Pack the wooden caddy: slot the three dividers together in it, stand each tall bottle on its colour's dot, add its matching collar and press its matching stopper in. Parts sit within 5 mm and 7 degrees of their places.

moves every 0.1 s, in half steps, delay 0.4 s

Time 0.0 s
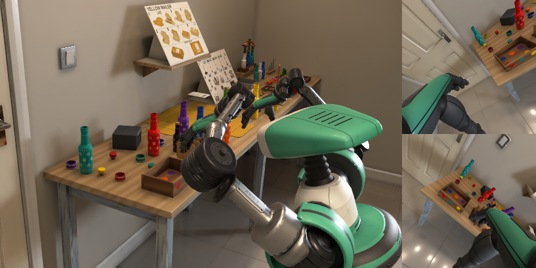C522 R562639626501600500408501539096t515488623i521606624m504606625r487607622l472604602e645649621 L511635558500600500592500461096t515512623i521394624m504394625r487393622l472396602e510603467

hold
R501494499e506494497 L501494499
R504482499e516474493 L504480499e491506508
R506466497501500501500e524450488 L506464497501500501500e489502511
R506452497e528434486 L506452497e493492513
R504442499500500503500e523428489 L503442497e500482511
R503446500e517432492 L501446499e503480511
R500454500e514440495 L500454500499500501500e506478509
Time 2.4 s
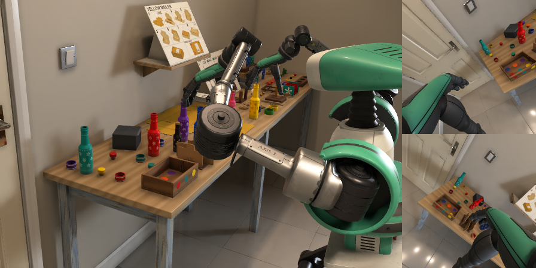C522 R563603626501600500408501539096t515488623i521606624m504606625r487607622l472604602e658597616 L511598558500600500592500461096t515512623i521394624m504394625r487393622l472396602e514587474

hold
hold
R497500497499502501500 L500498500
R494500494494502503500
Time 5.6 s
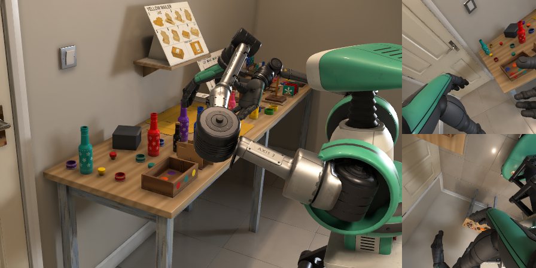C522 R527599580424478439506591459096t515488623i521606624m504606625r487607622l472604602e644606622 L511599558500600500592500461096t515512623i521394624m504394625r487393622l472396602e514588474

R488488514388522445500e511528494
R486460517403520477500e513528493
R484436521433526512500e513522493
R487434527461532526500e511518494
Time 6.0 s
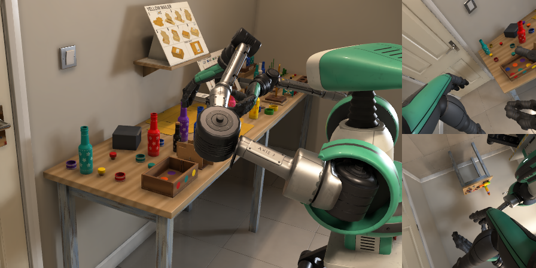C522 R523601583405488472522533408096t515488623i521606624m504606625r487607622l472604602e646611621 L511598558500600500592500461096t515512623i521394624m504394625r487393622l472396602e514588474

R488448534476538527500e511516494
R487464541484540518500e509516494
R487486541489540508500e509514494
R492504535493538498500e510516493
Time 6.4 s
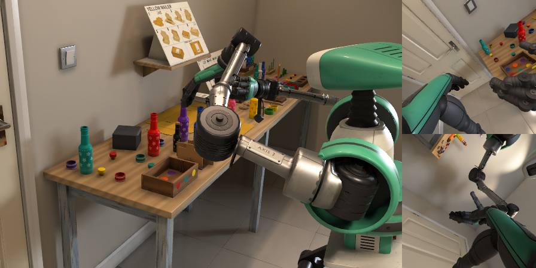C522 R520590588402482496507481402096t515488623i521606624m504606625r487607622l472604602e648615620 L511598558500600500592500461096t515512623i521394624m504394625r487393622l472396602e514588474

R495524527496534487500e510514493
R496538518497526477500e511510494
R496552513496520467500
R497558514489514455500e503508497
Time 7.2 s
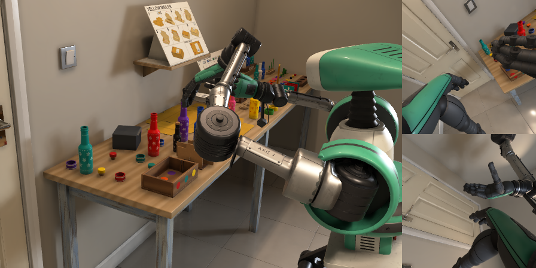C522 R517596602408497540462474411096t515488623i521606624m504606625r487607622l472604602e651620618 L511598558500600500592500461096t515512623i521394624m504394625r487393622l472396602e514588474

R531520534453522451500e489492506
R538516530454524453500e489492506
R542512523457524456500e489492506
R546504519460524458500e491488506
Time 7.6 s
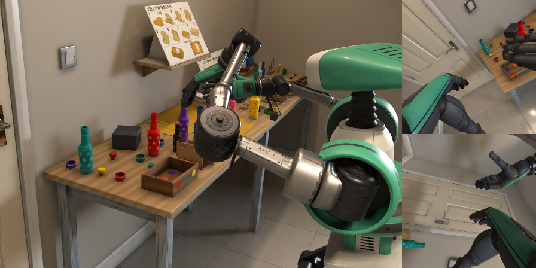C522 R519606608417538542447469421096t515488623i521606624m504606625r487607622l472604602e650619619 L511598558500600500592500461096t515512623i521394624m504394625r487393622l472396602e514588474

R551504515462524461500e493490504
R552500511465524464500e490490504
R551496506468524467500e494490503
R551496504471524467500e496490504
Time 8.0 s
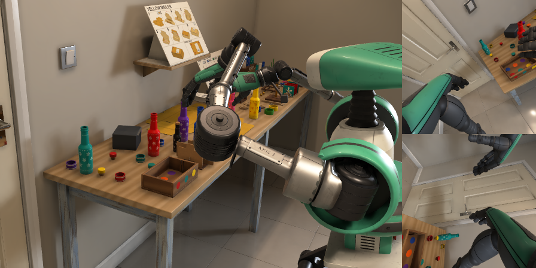C522 R528611613444576533423468444096t515488623i521606624m504606625r487607622l472604602e647618620 L511598558500600500592500461096t515512623i521394624m504394625r487393622l472396602e514588474

R549490505475522471500e497488503
R547494502476520473500e497490503
R542490501481518477500e494490503
R540492501482516479500e494494503
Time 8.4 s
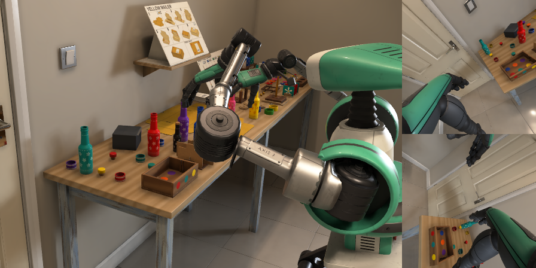C522 R540611615469593520409477464096t515488623i521606624m504606625r487607622l472604602e646616621 L511598558500600500592500461096t515512623i521394624m504394625r487393622l472396602e514587474

R537490501485514481500
R533490499487512484500
R528492498492510486500
R523494497493508487500
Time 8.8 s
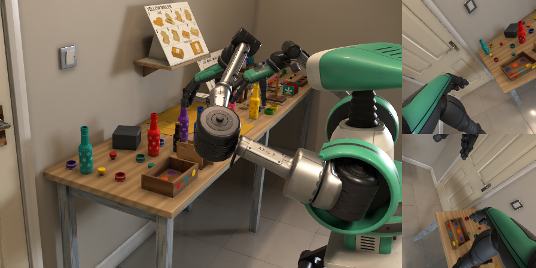C522 R549610615487599509403489479096t515488623i521606624m504606625r487607622l472604602e645615621 L511598558500600500592500461096t515512623i521394624m504394625r487393622l472396602e514588474

R517494500494508491500
R511496500496506496500
R506498500497502497500
hold
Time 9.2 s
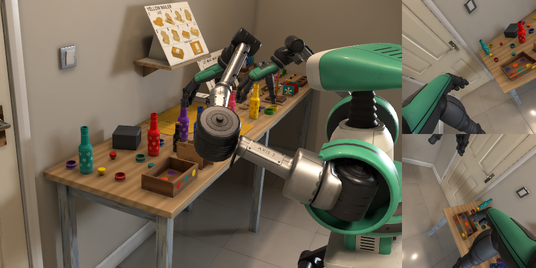C522 R556609614497600502401497487096t515488623i521606624m504606625r487607622l472604602e645614621 L511598558500600500592500461096t515512623i521394624m504394625r487393622l472396602e514588474

hold
hold
B501497501
B503491502
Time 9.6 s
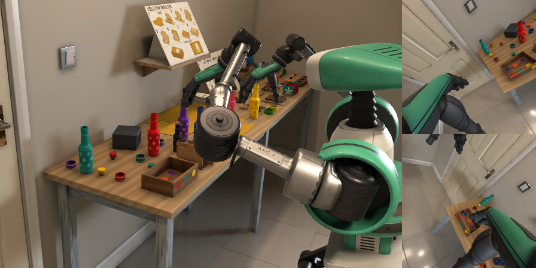C522 R557608614500600500401500489096t515488623i521606624m504606625r487607622l472604602e645613621 L511598558500600500592500461096t515512623i521394624m504394625r487393622l472396602e514588474

B505483503
B508475505
B510466506
B513459508
B515453509
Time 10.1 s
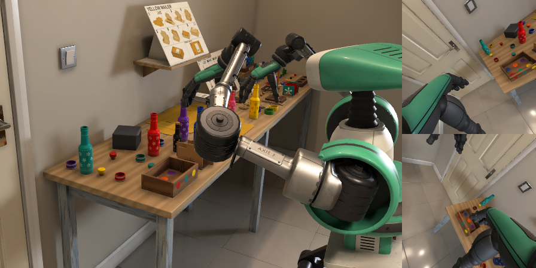C522 R557608615500600500401500489096t515488623i521606624m504606625r487607622l472604602e645613625 L511598559500600501592500462096t515512623i521394624m504394625r487393622l472396602e514588477

B517447511
B518441512
B519437513
B521434513
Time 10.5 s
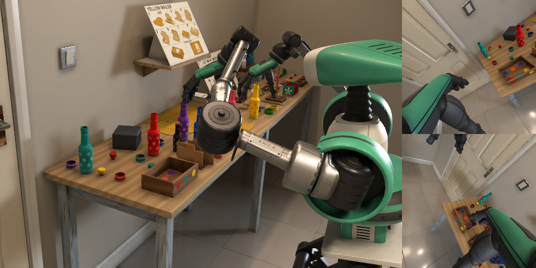C522 R556608629500600500401500487096t515488623i521606624m504606625r487607622l472604602e644613642 L511598573500600501593500463096t515512623i521394624m504394625r487393622l472396602e516588491

B522430514
B523428514
B523427515
B524427514
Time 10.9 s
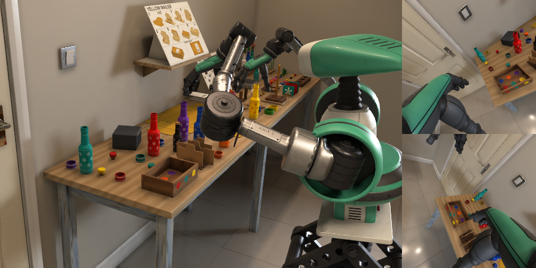C522 R554608652500600500401500484096t515488623i521606624m504606625r487607622l472604602e641613668 L511598594500600500594500467096t515512623i521394624m504394625r487393622l472396602e519588513

B523427515
B522429514
B521432514
B521436513
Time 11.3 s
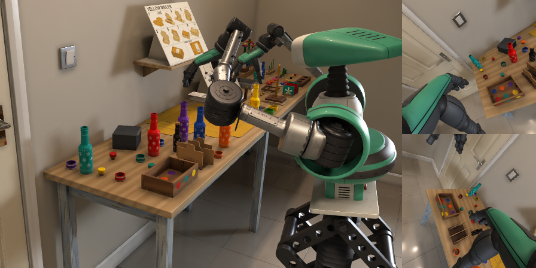C522 R550608681500600500402500480096t515488623i521606624m504606625r487607622l472604602e636613700 L509598621500600500596500470096t515512623i521394624m504394625r487393622l472396602e520588540

B519440512
B517445511
B515450510
B514457509
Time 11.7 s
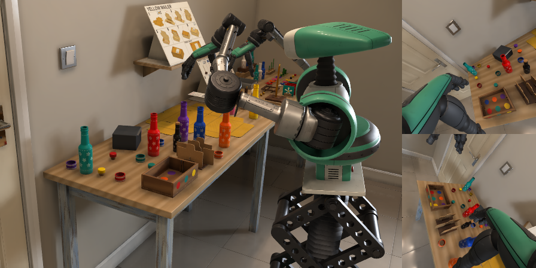C522 R545608708500600500403500476096t515488623i521606624m504606625r487607622l472604602e631613730 L507598646500600500597500474096t515512623i521394624m504394625r487393622l472396602e521588566

B511464507
B509472505
B506479504
B504488503
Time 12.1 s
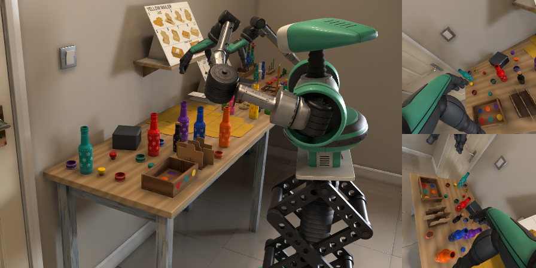C522 R541608728500600500404500473096t515488623i521606624m504606625r487607622l472604602e626613752 L504598666500600500597500477096t515512623i521394624m504394625r487393622l472396602e521588584

hold
hold
hold
hold
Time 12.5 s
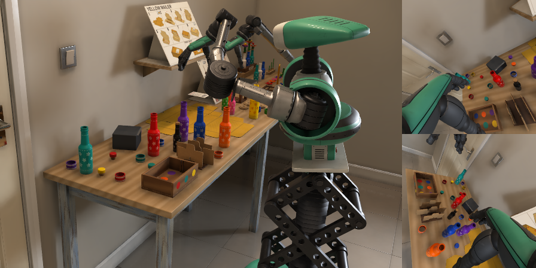C522 R538608739500600499404500472096t515488623i521606624m504606625r487607622l472604602e624613762 L503598675500600500598500479096t515512623i521394624m504394625r487393622l472396602e521588593

hold
hold
hold
Li501500500r500513501l500503502
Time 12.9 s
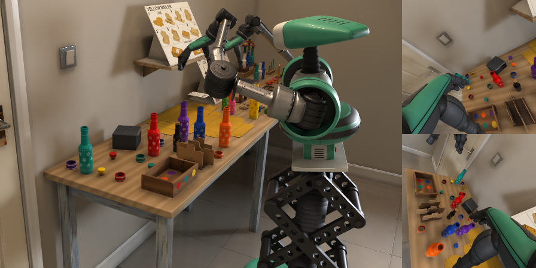C522 R538608738500600500404500471096t515488623i521606624m504606625r487607622l472604602e623613761 L503598675500600501598500479096t515512623i521394624m504394625r487393622l472396602e521588593

Li502500500m501500500r500540494l502524507
Li502500500m502500500r502561468l506556494
Lm502500500r503551451l507561465
Lr502525452l504539454
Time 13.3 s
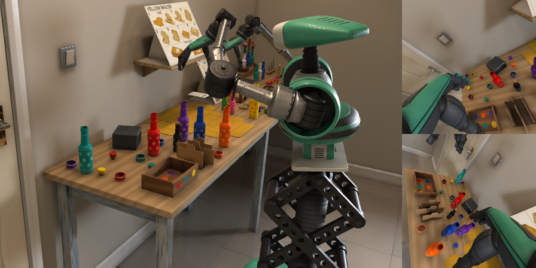C522 R538608739500600500404500471096t515488623i521606624m504606625r487607622l472604602e623613762 L503598675500600500598500479096t515512623i521394624m504394625r487393622l472396602e521588593

Li501500500r501505473l502510464
Ll500500488
Lt500499500i500503501m500501500l501499495
L501518504500504500500t500494501i500510501m500507500e499500490
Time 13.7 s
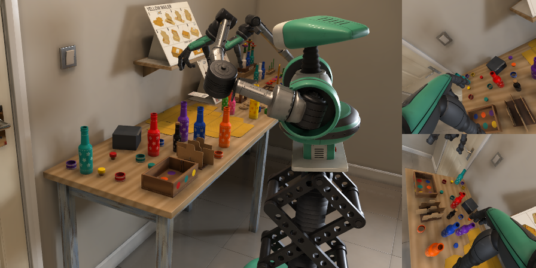C522 R538608738500600500404500471096t515488623i521606624m504606625r487607622l472604602e623613762 L503598675500600500598500479096t515512623i523394624m506394625r490458583l478459585e521588593

L503544511500510500500t500489501i500515501m500512500e497498480
L503576517500524500500t500485501i500512500m500512500e493510467
L503600523501540499500t500487500i500511500m500512500l500500499e488536462
L503602523504554499500t500488500i500511500m500512500e485558459
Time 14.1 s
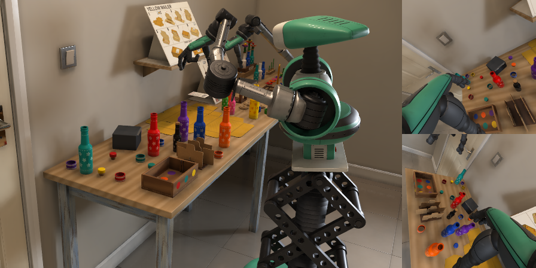C522 R538608738500600500404500471096t515488623i521606624m504606625r487607622l472604602e623613762 L503598675500600500598500479096t515512623i524396625m506394625r490460566l479462561e521588592

L503592520504562499500t500487500i500512500m500512500e486566457
L501574516504564499500t500487500i500511500m500512500e491564459
L503562514503566500500t500489500i500512500m500512500e495554466
L504556513504566501500t500490500i500512500m500512500e499552470
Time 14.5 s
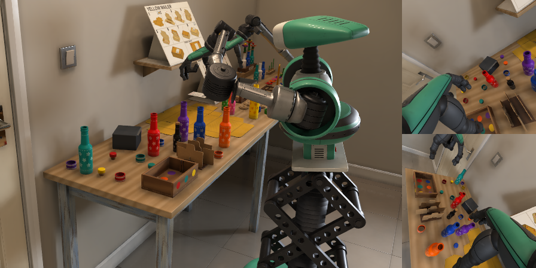C522 R538608739500600500404500471096t515488623i521606624m504606625r487607622l472604602e623613762 L503614679500600501591500459069t515495624i524413626m506410625r490460566l479461560e519593586

L503554511506566500500t500491500i500506500m500512500e500550477
L500552511506564500500t500491500i500506500m500505500
L500554511504564501500t500497500m500505500
L501554513506564503500t500496500
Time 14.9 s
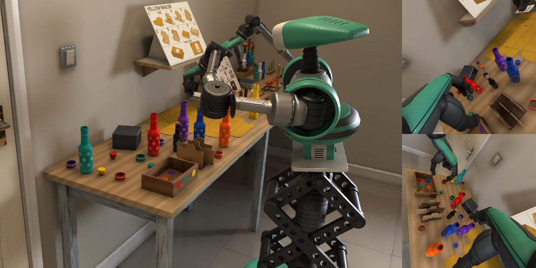C522 R538608738500600500404500471096t515488623i521606624m504606625r487607622l472604602e623613762 L504629683501600502565501424040t515481624i524428626m506425625r490460566l479461560e517605579

L503556511504566501500t500494499i500504499m500505499r500500499
L503562514504566501500t500499500i500500499m500501500r501500500
L501568516506566503500t499500500i500499500r500500501
L503586517506562503500t500502500r500500501
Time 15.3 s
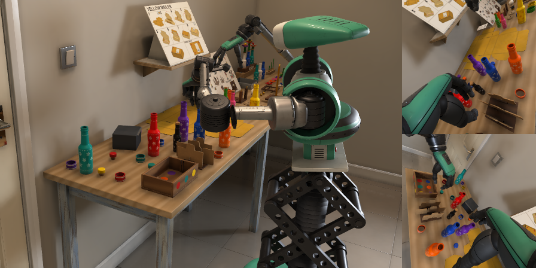C522 R538608738500600500404500471096t515488623i521606624m504606625r487607622l472604602e623613762 L504640685502600504525504403023t515473624i524435626m506434625r490460566l479461560e518614578

L503602520506556503500
L503600520503542503500e515538544
L503580514503526503500
L501548507501512501500
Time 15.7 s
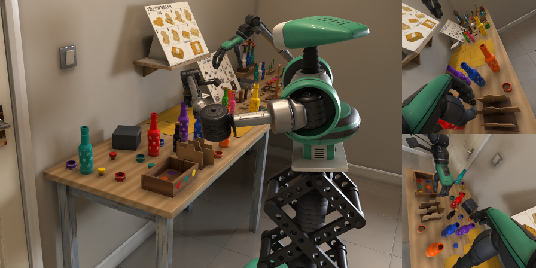C522 R538608738500600500404500471096t515488623i521606624m504606625r487607622l472604602e623613762 L504653688503600507480507402020t515471624i524436625m506436625r490460566l479461559e520624584

L501520501501504501500
L500502500
hold
hold
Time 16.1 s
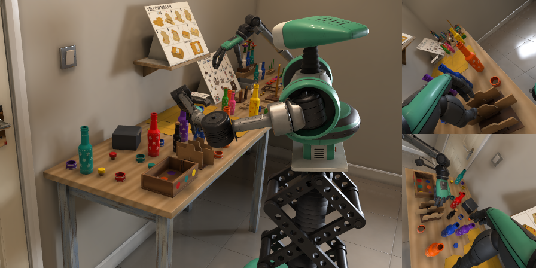C522 R538608739500600500404500471096t515488623i521606624m504606625r487607622l472604602e623613762 L505672692504600508455509411021t515471624i524435626m506436625r490460566l479461559e522630591

L500510500t500497500i500504500m500504500
L500524500t500496500i500505500m500505500
L501534501t500496500i500506500m500505500
L501536501t500496501i500506500m500505500
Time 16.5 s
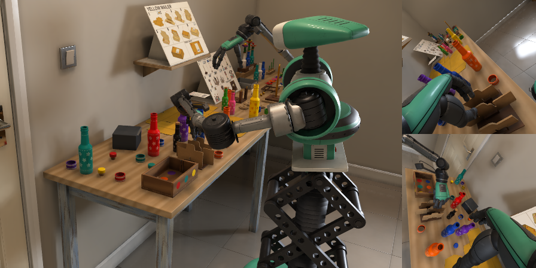C522 R538608738500600500404500471096t515488623i521606624m504606625r487607622l472604602e623613762 L505673692503600508455509411021t515471624i524435626m506436625r490460566l479461559e522631591

L500530500t500497500i500506500m500505500
L499522499t500496500i500506500m500505500
Lt500495500i500506500m500506500
L500502500m500505500
